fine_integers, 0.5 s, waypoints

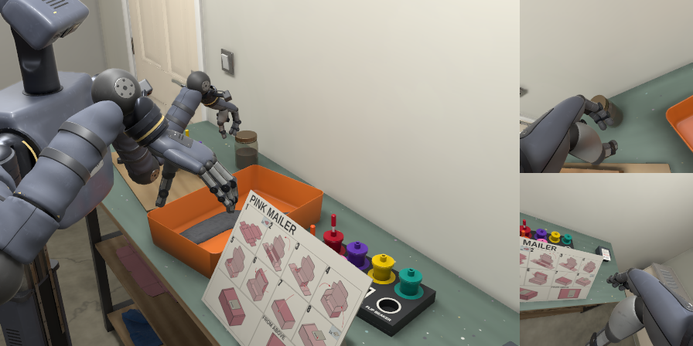R 459 -200 1321, 0 0 -100, 97 26 0, 96, tips 15 -12 123, 21 106 124, 4 106 125, -13 107 122, -28 104 102. L 217 681 1068, 0 0 -100, -43 -90 0, 24, tips 14 -28 124, 24 -66 125, 6 -66 125, -10 -40 66, -21 -39 59. Base. Camera 792 -974 1783, -24 86 -44, 96 26 -2
45907,-19985,132120,-19151,-24900,-30,9600,1494,-1204,12306,2112,10564,12424,395,10632,12533,-1255,10668,12163,-2815,10435,10223,21704,68082,106848,-30642,6892,-40,2389,1445,-2757,12450,2408,-6647,12528,645,-6645,12492,-963,-4044,6591,-2107,-3935,5940,0,0,0

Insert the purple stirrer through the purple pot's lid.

45915,-19994,132116,-19155,-24902,-33,9600,1492,-1200,12307,2112,10562,12425,393,10631,12533,-1256,10666,12164,-2815,10434,10224,11902,69519,105752,-31207,3913,59,2400,1453,-2749,12452,2406,-6653,12526,641,-6684,12490,-967,-4023,6608,-2124,-3930,5921,-3,1,-3
